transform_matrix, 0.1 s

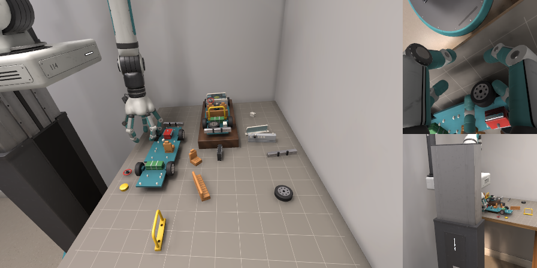R 309 38 39, -8 -11 -99, 99 -10 -7, 73, tips 0 -44 147, 42 -13 146, 26 36 146, -27 36 146, -42 -13 147. Base. Camera 571 -560 406, -6 84 -55, 99 0 -11
matrix: 0.093 0.992 -0.079 0.309 0.989 -0.102 -0.111 0.038 -0.119 -0.068 -0.991 0.039; gripper: 0.073; thumb: 0.000 -0.044 0.147; index: 0.042 -0.013 0.146; middle: 0.026 0.036 0.146; ring: -0.027 0.036 0.146; little: -0.042 -0.013 0.147
base: 0.000 0.000 0.000

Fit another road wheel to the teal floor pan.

matrix: 0.092 0.993 -0.079 0.310 0.989 -0.100 -0.111 0.038 -0.118 -0.068 -0.991 0.037; gripper: 0.058; index: 0.042 -0.013 0.147; middle: 0.018 0.034 0.146; ring: -0.018 0.035 0.146
